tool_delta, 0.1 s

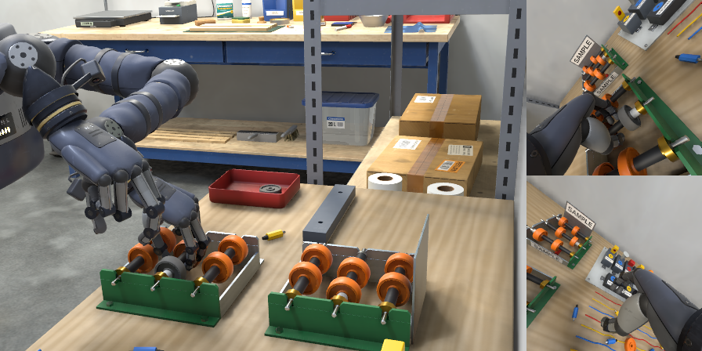R -184 320 743, -1 100 0, 91 1 -41, 54, tips 14 12 124, 24 80 125, 6 82 125, -10 40 66, -21 39 60. L -157 471 961, 6 98 17, -94 0 33, 25, tips 15 -27 124, 24 -67 126, 6 -67 125, -10 -40 66, -22 -39 60. Base. Camera 523, -1 33 94, 100 4 0

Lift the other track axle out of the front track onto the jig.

R500500500500500500501t500500500i500500500m500500500r500500500l500500500 L501500506500500500501t500500500i500500500m500500500r501500500l500500500 B500500500
